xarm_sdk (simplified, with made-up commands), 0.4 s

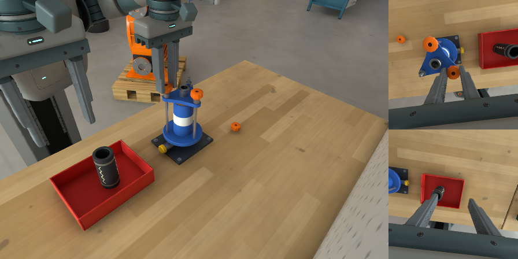R 481 -279 265, 0 0 -100, -33 -94 0, 74. L 521 -9 214, 1 0 -100, -32 -95 0, 29. Camera 797 -474 541, -28 69 -66, 91 42 5
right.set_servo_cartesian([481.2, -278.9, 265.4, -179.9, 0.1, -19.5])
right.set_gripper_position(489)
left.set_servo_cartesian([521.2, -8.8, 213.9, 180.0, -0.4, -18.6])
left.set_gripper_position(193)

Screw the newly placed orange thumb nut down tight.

right.set_servo_cartesian([480.6, -278.3, 265.5, -180.0, 0.1, -19.5])
left.set_servo_cartesian([519.7, -8.4, 214.4, 180.0, -0.3, -43.4])
left.set_gripper_position(293)
